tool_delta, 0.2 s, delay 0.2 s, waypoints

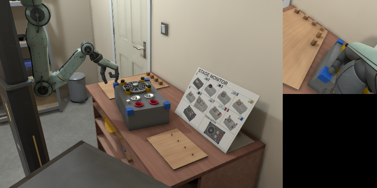R -201 594 1391, 1 100 -1, 95 0 33, 27, tips 20 25 148, 20 88 150, 8 53 88, -14 48 79. Base. Camera 747, -1 45 90, 100 2 0

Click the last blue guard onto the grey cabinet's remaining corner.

R496499522500500500500t500499500i500500500m500499502r500501499
